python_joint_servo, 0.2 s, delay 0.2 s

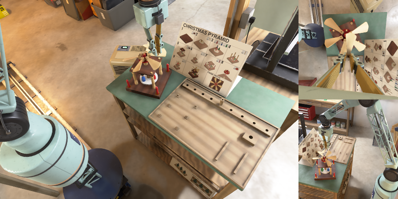R joints 16 26 106 0 48 -96, 709 -200 302, 1 0 -100, 98 -19 1, 15. Torso joints 173. Base. Camera 194 -720 903, 36 47 -81, 66 -74 -13
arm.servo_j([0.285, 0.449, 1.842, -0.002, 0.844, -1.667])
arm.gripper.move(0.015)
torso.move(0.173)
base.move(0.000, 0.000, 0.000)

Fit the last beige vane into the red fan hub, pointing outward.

arm.servo_j([0.152, 0.426, 1.885, 0.021, 0.832, -1.558])
arm.gripper.move(0.007)
